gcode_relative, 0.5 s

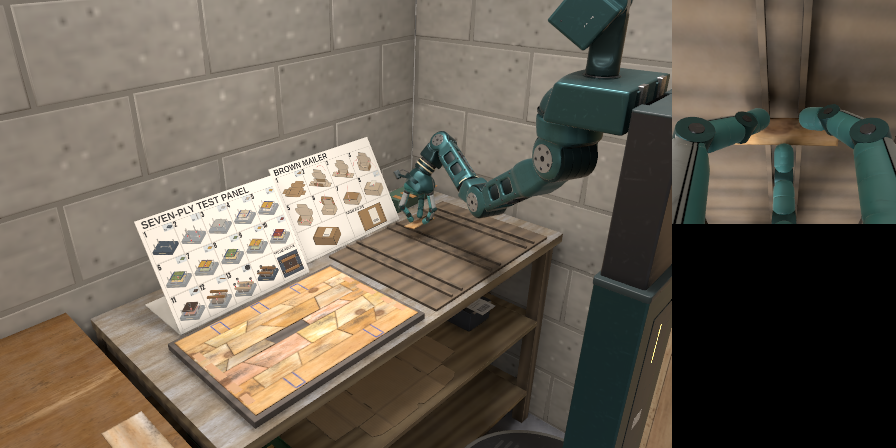R 587 -166 78, 0 0 -100, -51 -86 0, 32, tips 0 -23 152, 21 12 152, -22 13 153. Base. Camera -427 1156 867, 65 -62 -44, -70 -71 -3

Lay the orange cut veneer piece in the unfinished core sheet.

G91 G1 X-3.0 Y27.5 Z3.8 A0.0 B0.0 C-0.5 S29.3
